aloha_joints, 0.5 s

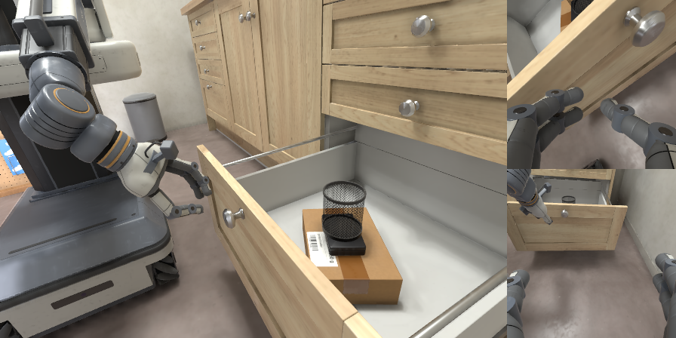R joints 13 76 160 62 -88 -23, 629 -86 389, 12 88 -46, 99 -7 13, 126, tips 0 -75 146, 12 74 147, -12 74 147. L joints -1 62 66 -42 -69 157, 479 315 220, 0 63 -78, 74 -53 -42, 17, tips 0 18 145, 12 -16 146, -12 -16 146. Torso joints 316. Camera 898 258 475, -82 34 -45, 43 90 -10
[-0.019, 1.083, 0.066, -0.732, -1.210, 2.732, 0.14, 0.000, 0.018, 0.145, 0.012, -0.016, 0.146, -0.012, -0.016, 0.146, 0.234, 1.334, 0.160, 1.083, -1.542, -0.400, 1.00, 0.000, -0.075, 0.146, 0.012, 0.074, 0.147, -0.012, 0.074, 0.147, 0.316]

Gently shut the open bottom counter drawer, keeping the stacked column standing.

[-0.017, 1.074, 0.068, -0.733, -1.206, 2.740, 0.14, 0.000, 0.018, 0.145, 0.012, -0.017, 0.146, -0.012, -0.017, 0.146, 0.234, 1.333, 0.160, 1.084, -1.542, -0.400, 1.00, 0.000, -0.075, 0.146, 0.012, 0.074, 0.147, -0.012, 0.074, 0.147, 0.316]
